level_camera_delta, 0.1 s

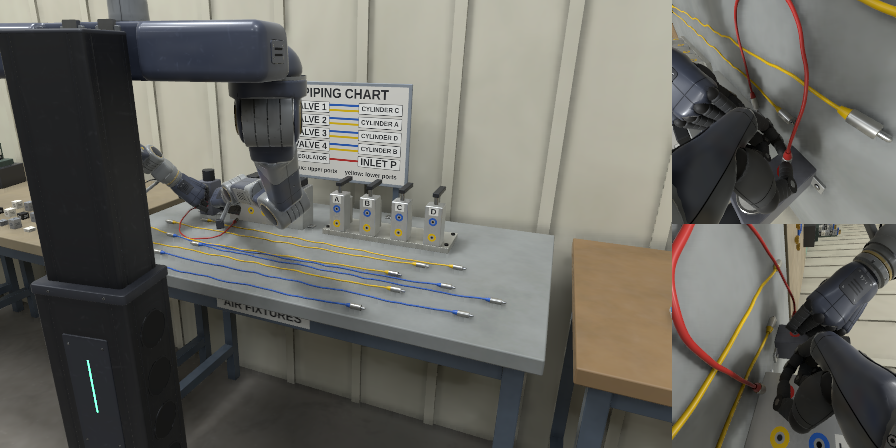R -330 480 1492, 23 64 74, -90 -14 40, 0, tips 18 40 106, 19 51 108, 6 43 73, -10 40 64, -21 39 58. L -443 478 1542, 13 61 78, -82 -38 42, 2, tips 17 -33 107, 19 -56 108, 7 -45 64, -10 -43 57, -22 -42 52. Base. Camera 1366, 0 33 94, 100 0 0

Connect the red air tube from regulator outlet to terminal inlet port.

R502500503500500500501t501502499i500497499m500500497r500500498l500500498 L500500500500500500498t501496498i501506497m500500500r500500500l500500500 B500500500
